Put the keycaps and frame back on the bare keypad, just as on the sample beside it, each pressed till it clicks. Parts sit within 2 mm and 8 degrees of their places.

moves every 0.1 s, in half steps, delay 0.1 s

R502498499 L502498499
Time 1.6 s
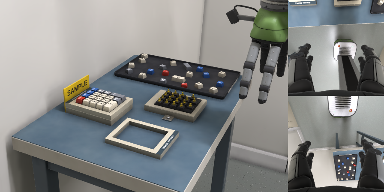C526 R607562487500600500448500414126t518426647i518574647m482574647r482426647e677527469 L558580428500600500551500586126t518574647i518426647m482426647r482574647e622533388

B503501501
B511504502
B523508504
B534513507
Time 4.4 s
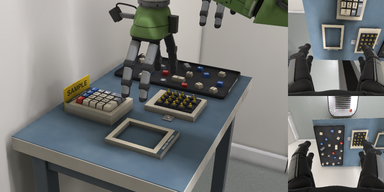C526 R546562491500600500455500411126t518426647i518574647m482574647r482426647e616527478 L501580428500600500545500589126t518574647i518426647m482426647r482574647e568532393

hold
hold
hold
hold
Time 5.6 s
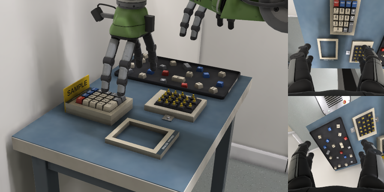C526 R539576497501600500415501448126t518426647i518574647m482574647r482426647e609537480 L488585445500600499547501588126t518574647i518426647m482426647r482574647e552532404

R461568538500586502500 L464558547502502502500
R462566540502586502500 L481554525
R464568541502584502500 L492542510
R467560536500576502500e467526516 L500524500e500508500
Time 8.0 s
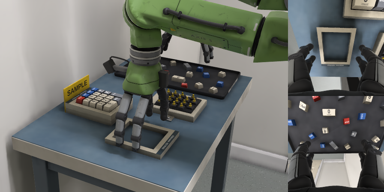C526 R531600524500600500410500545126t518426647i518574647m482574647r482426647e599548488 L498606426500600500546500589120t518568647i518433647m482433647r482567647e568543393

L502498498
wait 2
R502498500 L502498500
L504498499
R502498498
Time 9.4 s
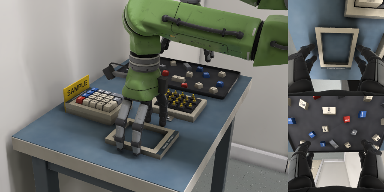C526 R532599526500600500411500545126t518426647i518574647m482574647r482426647e599548489 L498610426500600500546500589107t518561647i518438647m482438647r482562647e567544393

R516498525 Lt500499500i500505500m500505500r500495500
R517498529 Lt500498500i500505500m500505500r500495500
R517498529 L502500500t500497500i500505500m500505500r500495500
R514498527 Lt500496500i500505500m500505500r500499500
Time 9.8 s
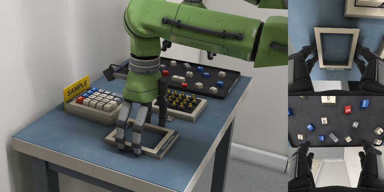C526 R535599532500600500411500545126t518426647i518574647m482574647r482426647e599548490 L498610426500600500546500589100t518559647i518444646m482443646r482557646e568544393

R513498522 Lt500496500i500501500m500500501
R510500518 Lt500501500i500502500m500502500r500498500
R509500512 Lt500491501i500515501m500516501r500483501
R506498509 Lt500481501i500531499m500531499r500469500
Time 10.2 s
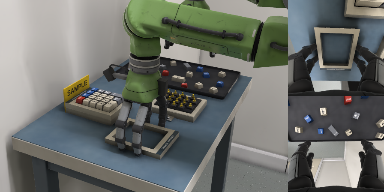C526 R537599536500600500410500545126t518426647i518574647m482574647r482426647e600547492 L498610426500600500546500589097t518558647i518445646m482445647r482557646e568544393

Lt500473499i500539496m500540496r500459496
Lm500538496
Lr500460496
Li500538496
Rt500505500i500495500m500495500r500505500 L502494500
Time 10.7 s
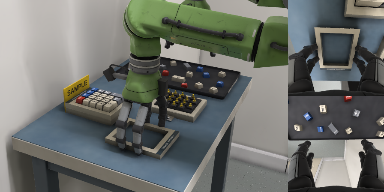C526 R537599537500600500410500545126t518426647i518574647m482574647r482426647e599547492 L498610426500600500546500589093t518556647i518446647m482446647r482556646e568544393

Rt500511500i500489500m500489500r500511500 L502486498
Rt500512500i500489500m500489500r500511500 L504474501500492500500
Rt500510500i500489500m500489500r500511500 L508464506500480500500
Rt500507500i500489500m500489500r500511500 L512460516500462500500
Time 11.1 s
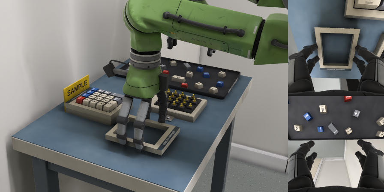C526 R537599537500600500410500545107t518439647i518562647m482562647r482438647e599547492 L498606426500600500540500592093t518556647i518446647m482446647r482556646e568543392

Rt500505500i500489500m500489500r500511500 L514466524500444500500
Rt500505500i500489500m500489500r500511500 L517472529502428498500
Rt500506500i500489500m500489500r500511500 L519478530502420498500
Rt500507500i500489496m500489496r500511496 L522480532500416500500
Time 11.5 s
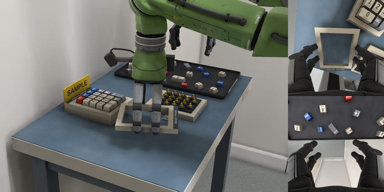C526 R537599537500600500410500545087t518446647i518549647m482549647r482451647e599547492 L501600432500600500494500600093t518556647i518446647m482446647r482556646e568543393

Rt500508499i500489491m500489491r500511491 L522484534500416500500
Rt500508499i500488485m500488485r500512485 L522486534500414500500
Rt500509496i500489487m500489487r500511487 L522488532500414500500
Rt500509493i500489492m500489492r500511492 L522490532500416500500
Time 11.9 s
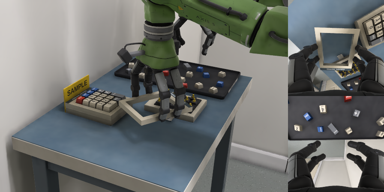C526 R537599537500600500410500545061t518456646i518533634m482533634r482467634e599547492 L506597439500600500437500578093t518556647i518446647m482446647r482556646e568545394

Rt500509489i500489497m500489497r500511497 L522492534502416498500
Rt500512487i500494499m500494499r500506499 L520494534502416498500
Rt500510490i500494499m500494499r500506499 L520494532500416500500
Rt500509495i500495500m500495500r500505500 L522494532500414500500
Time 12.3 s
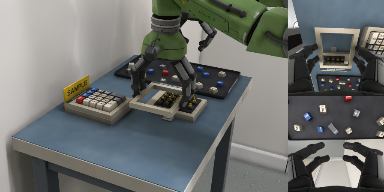C526 R537599537500600500410500545039t518470632i518524631m482524631r482476631e599547492 L510596446500600500404500529093t518556647i518446647m482446647r482556646e567547396

Rt500506499i500496500m500496500r500504500 L522494532500414500500
Rt500505500 L522496534500414500500
Rt500506500 L522498532500416498500
Rt500505499i500496498m500496498r500504498 L522498532502416500500
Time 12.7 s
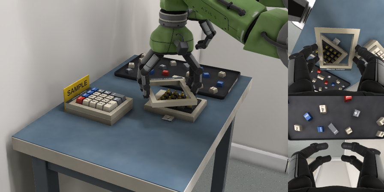C526 R537599537500600500410500545028t518477631i518520631m482520631r482480631e599547492 L514595453500600500405500469093t518556647i518446647m482446647r482556646e566549399

Rt500501500i500499500m500499500r500501500 L520498532502416500500
Rt500501500i500497499m500497499r500503499 L519498530500420500500
Ri500502501m500502501r500498501 L518500527500430498500
L515502521500444500500
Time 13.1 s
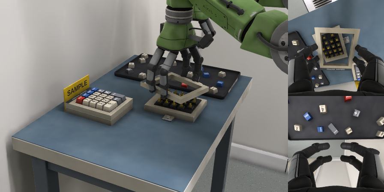C526 R537599537500600500410500545023t518479630i518518630m482518630r482482630e599547492 L518595460500600500441500420093t518556647i518446647m482446647r482556646e565551402

Rt500501500 L511502514502458500500
L506502509502474500500
L505500503500488500500
L502498500
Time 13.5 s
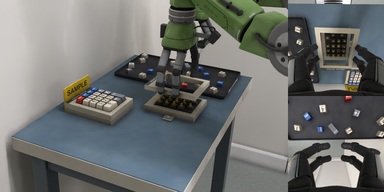C526 R537599537500600500410500545024t518480631i518520631m482520631r482480631e599547492 L519596462500600500454500411093t518556647i518446647m482446647r482556646e565552403

hold
hold
L500514500
L500526500500498500500
L502534500
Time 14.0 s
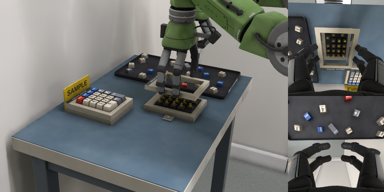C526 R537599537500600500410500545024t518480631i518520631m482520631r482480631e599547492 L519598462500600500454500411093t518556647i518446647m482446647r482556646e565553403

L502534498
L502528498
L502520498
L502516500
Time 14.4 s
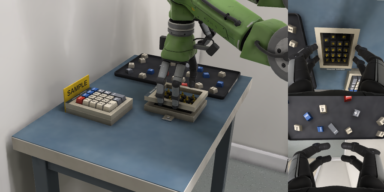C526 R537599537500600500410500545024t518480631i518520631m482520631r482480631e599547492 L519604463500600500455500411093t518556647i518446647m482446647r482556646e565554402

L502514498
L502516498
L503520495
L505528493500500500500
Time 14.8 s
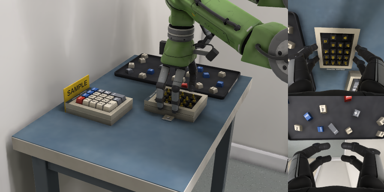C526 R538599537500600500410500545024t518480631i518520631m482520631r482480631e599547492 L519606463500600500455500411093t518556647i518446647m482446647r482556646e566555402

L505534493
L505534493
L505530493
L503518495
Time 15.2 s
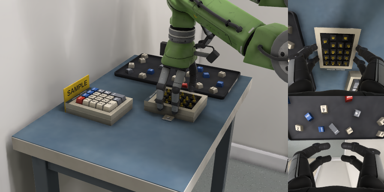C526 R538599536500600500410500545024t518480631i518520631m482520631r482480631e599547492 L519607463499600501455500411093t518557646i518447646m482447646r482556646e566555402

L501504496
R498500500 L502496498
L502490498
L502488498
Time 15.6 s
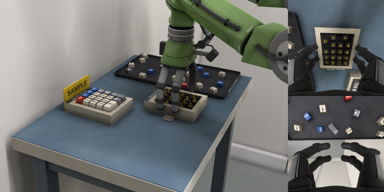C526 R537600537500600500410500545024t518480631i518520631m482520631r482480631e599548492 L519606463500600500455500411093t518556646i518447646m482447647r482556646e566555402

hold
hold
hold
L502494498t500481500i500529498m500529498r500470499
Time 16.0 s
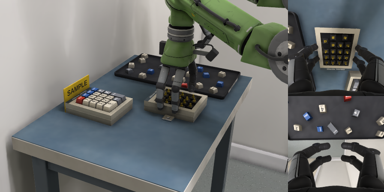C526 R537599537500600500411500545024t518480631i518520631m482520631r482480631e600547492 L519606463500600500455500411093t518556646i518447647m482446647r482556646e566555402

L502498498t500494501i500510501m500510501r500490501
Lt500501500i500499500m500499500r500501500
Lt500501500i500499500m500499500r500501500
Lt500501500i500498500m500498500r500502500
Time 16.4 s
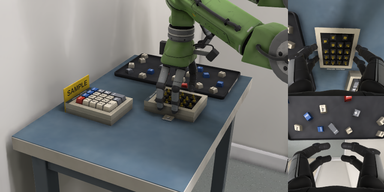C526 R537599537500600500411500545024t518480631i518520631m482520631r482480631e600547492 L519606463500600500455500411098t518558646i518444647m482444647r482558646e566555402

R499498496500498500500 L502496498t500502500i500498500m500498500r500502500
R499488488500490500500 L502484498t500505500i500495500m500495500r500505500
R497478478498478500500 L499470496t500508500i500491500m500491500r500508500
R495476462496460501500 L488452484499500496500t500506500m500493500r500505500
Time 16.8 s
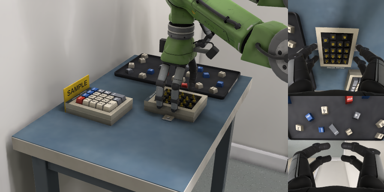C526 R537597535500600499407500538024t518480631i518520631m482520631r482480631e600547491 L519603463500600500455500411107t518563647i518440647m482439647r482563646e565554402

R492482446494444501500 L474442467498500492500t500502500i500495500
R488488431492426502500 L450442444497500488500
R485492424492414500500e502496491 L429454424496500482500e461452501
R484500422491410498500 L416466412497500480500
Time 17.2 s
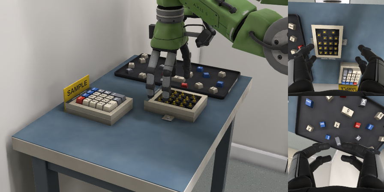C526 R535595522501600495401500489024t518480631i518520631m482520631r482480631e601546488 L510592452508600499455503411114t518565647i518435647m482436647r482565646e560548403

R481508424491410498500 L414476411497500480500
R483520424491408496500 L415486409496500481500
R483524428493410495500 L416488410496500481500
R486536440495422495500 L426492418496500482500
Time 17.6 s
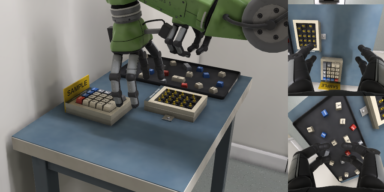C526 R531598506508599492427500431024t518480631i518520631m482520631r482480631e598544485 L492588434523597498456508410114t518565647i518435647m482436647r482565646e547538402

R489546451495438495500 L439496430497500486500
R491544471497460497500 L455502447498500490500
R497536486498482500500 L469504464496502493500
R501520496498494502500 L484502483497502497500
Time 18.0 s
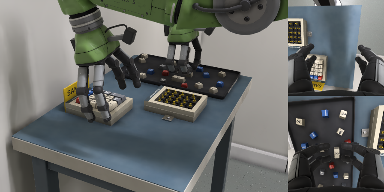C526 R529607499514599493453500412024t518480631i518520631m482520631r482480631e595545484 L482588422532595496457511410114t518565647i518435647m482436647r482565646e536532401

R504508499 L497498495
hold
hold
hold
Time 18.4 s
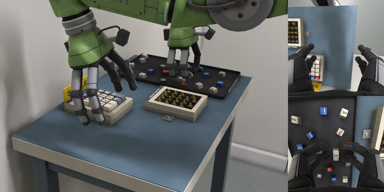C526 R529608499513599493453500412024t518480631i518520631m482520631r482480631e596546483 L481588421532595495457511410114t518565647i518435647m482436647r482565646e535531401

hold
R500498502 L500500502
hold
hold
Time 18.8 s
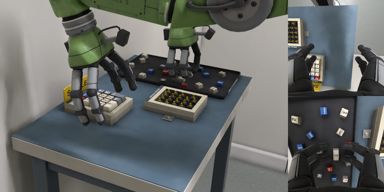C526 R529608499513599493453500412024t518480631i518520631m482520631r482480631e595546484 L481589421532595495457510411114t518565647i518435647m482436647r482565646e535531401

Re495486503 Le498460500
hold
hold
R502492502500488500500
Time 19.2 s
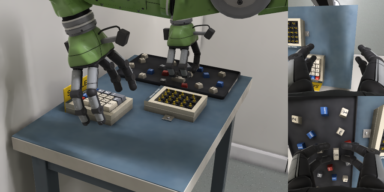C526 R529608499513599493453500412024t518480631i518520631m482520631r482480631e595545484 L481589421532595495457511411114t518565647i518435647m482436647r482565646e535526401

R503486503500472500500
R504484507500454500500
R504486509500440500500
R503488512500422500500
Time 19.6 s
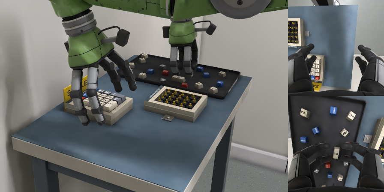C526 R529605501514599497481500402024t518480631i518520631m482520631r482480631e595543483 L481589421532595495457510410114t518565647i518435647m482436647r482565646e535526401

R503490512502410500500
R501492512502404500500
R499494513500404500500
R495496513500404500500
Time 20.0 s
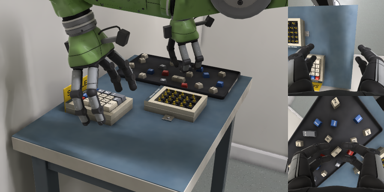C526 R529604504513599507545500411024t518480631i518520631m482520631r482480631e596541482 L481589421532595495457510410114t518565647i518435647m482436647r482565646e535526401

R492496512500402500500
R492498508500402500500
R489498507500404500500
R489498505500404502500
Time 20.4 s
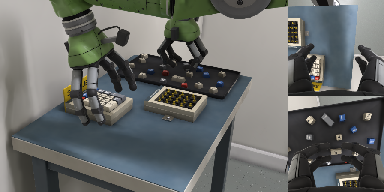C526 R526603506506599513592499461024t518480631i518520631m482520631r482480631e598540482 L481589421532595495457510410114t518565647i518435647m482436647r482565646e535526401

R488500503500404502500
R488502501500402500500
R487504499500402500500
R489506496500404500500
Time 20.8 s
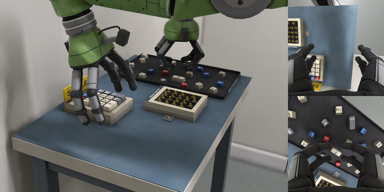C526 R523604506496599514596499529024t518480631i518520631m482520631r482480631e601539481 L481589421532595495457510410114t518565647i518435647m482436647r482565646e535526401

R490506492500406502500
R492508492500414502500
R494510493500428500500
R499514494500446500500
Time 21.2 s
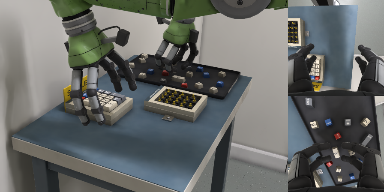C526 R521606505489599510562500579024t518480631i518520631m482520631r482480631e603539481 L481589421532595495457510410114t518565647i518435647m482436647r482565646e535526401

R499514494500462500500
R502510498500480500500
hold
hold
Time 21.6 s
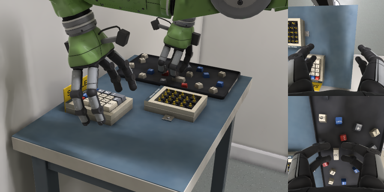C526 R520608504487599507547499588024t518480631i518520631m482520631r482480631e603540481 L481589421532595495457510410114t518565647i518435647m482436647r482565646e535526401

hold
R502510500t500506500i500495500m500495500r500505500
R500520500
R500518500i500495500m500495500r500505500
Rt500503500i500495500m500495500r500505500
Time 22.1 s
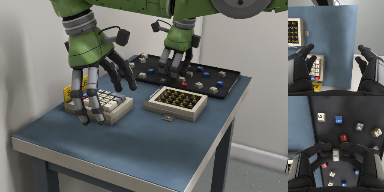C526 R520611504487599507547499588016t518485630i518516631m482516631r482484631e603541481 L481589421532595495457510410114t518565647i518435647m482436647r482565646e535526401

Rt500502500i500495500m500495500r500505500
Rt500502500e500478500
Rt500498499i500499499m500499499r500501499
Rt500500499i500497498m500496497r500504497
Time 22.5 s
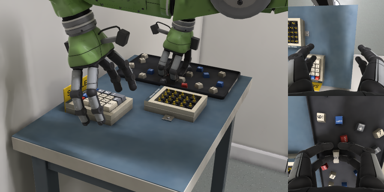C526 R520611504487599507547499588008t518487631i518511631m482514632r482486632e603539481 L481589421532595495457510410114t518565647i518435647m482436647r482565646e535526401

Rt500502498i500495497m500493496r500507496e500490500
R502498500i500494497m500492496r500508496
Rt500503498m500491495r500509495
Rt500502499i500497498
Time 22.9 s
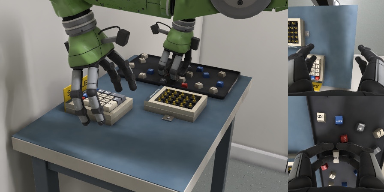C526 R520611504487599507547500588002t518489629i518507628m482514631r482486631e602539481 L481589421532595495457510410114t518565647i518435647m482436647r482565646e535526401

hold
hold
R502494500 Lt500492500i500505500m500505500r500494500
R502486500498502500500 Lt500486500i500511500m500510500r500488500
R503472493498508500500 Lt500487500i500512500m500511500r500487500
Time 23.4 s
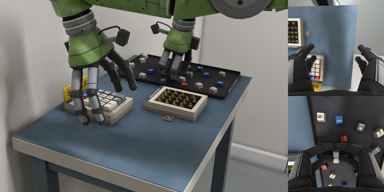C526 R520610504487599507547500588000t518490628i518505627m482514631r482486631e603538481 L481589421532595495457510410108t518561647i518437647m482438647r482562646e535526401

R505462485500516500500 Li500511500m500511500r500487500
R506458462500538500500 Lt500497500i500512500m500511500r500487500
R511460442500558500500 Lt500498500i500512500m500511500r500487500
R514466425500574500500 Lt500496500i500512500m500511500r500488500
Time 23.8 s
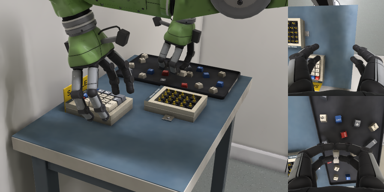C526 R521603499488599509563500577000t518490628i518505627m482514631r482486631e604537479 L481589422532595495457510410083t518551647i518451647m482451647r482546646e535526401

R516474416500582500500 Lt500493500i500512500m500512500r500488500
R515484412500586500500 Lt500491500i500512500m500512500r500488500
R517490412500586500500 Lt500491500i500512500m500512500r500488500
R518494410498586500500e479496482 Lt500491500i500512500m500512500r500489500e498502500
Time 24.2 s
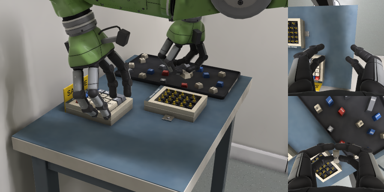C526 R524598482495599515595500530000t518490628i518505627m482514631r482486631e604537476 L481589421532595495457510410061t518543647i518465647m482465647r482532646e535526401

R518500410498586498500 Lt500488500i500506500m500511500r500495500
R516504418498576498500 Lt500488500i500505500m500506500r500495500
R515508429500564500500 Lt500488500i500504500m500504500r500498500
R513512448498548500500 Lt500497499i500509498m500508498r500492498
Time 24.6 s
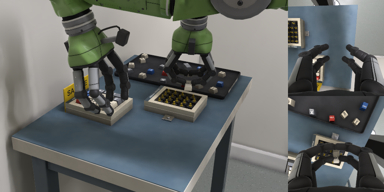C526 R528599462504599515595500469000t518490628i518505627m482514631r482486631e600538472 L481589421532595495457510410037t518528647i518475647m482476647r482524646e535527401

R508514465498534500500 Lt500487496i500524492m500523492r500478493
R506508482498518500500 Lt500499500i500502500m500502500r500499500
Lt500489498i500511497m500510497r500490497
Lt500503502i500488504m500487504r500512504
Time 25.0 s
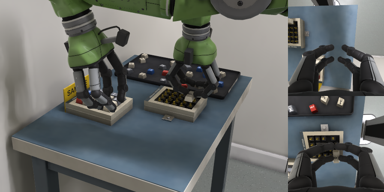C526 R529601458506599514589500454000t518490628i518505627m482514631r482486631e599539471 L481589421532595495457510410017t518521645i518487644m482488644r482513644e535527401

R502500502
hold
hold
hold
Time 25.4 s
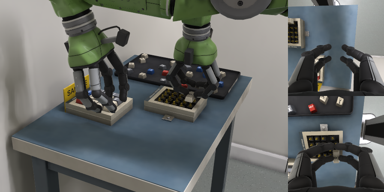C526 R529601458506599513589500454000t518490628i518505627m482514631r482486631e599539471 L481589421532595495457510410028t518523646i518479647m482478647r482522647e535527401

L504498501i500499500
hold
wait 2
R502504502
R502510502
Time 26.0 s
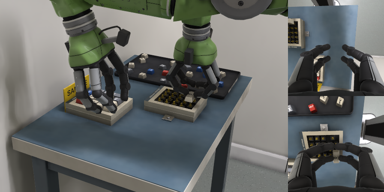C526 R529601458506599513589500455000t518490628i518505627m482514631r482486631e599539471 L481589421532595495457510410029t518523646i518477647m482477647r482523647e535527401

R504514501
R504514501
R502508500500500500500
hold
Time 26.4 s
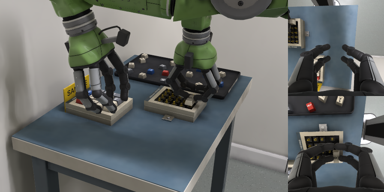C526 R529604458507599513589500455000t518490628i518505627m482514631r482486631e599540471 L481589421532595495457510410029t518523646i518477647m482477647r482523647e535527401

hold
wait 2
R502500502
R503502503t500498501i500503502m500495497r500505497
Rt500493502i500510503m500501499r500499499
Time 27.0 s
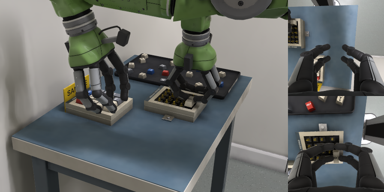C526 R529604458507599513589500455000t518490628i518505627m482514631r482486631e599540471 L481589421532595495457510410029t518523646i518477647m482477647r482523647e535527401

Rt500490503i500514504m500506500r500494500
Rt500492502i500512503m500507500r500493500
R502496502
R496488511500502500500m500503500r500497500
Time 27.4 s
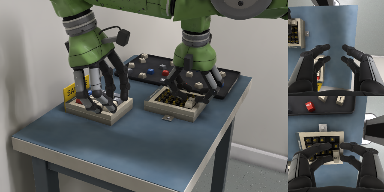C526 R529604458507599513589500455022t518480631i518519631m482519631r482481631e599540471 L481589421532595495457510410029t518523646i518477647m482477647r482523647e535527401

R489480525500506500500
R477480544500510500500i500501500
R465484561500514500500
R453488581500518500500
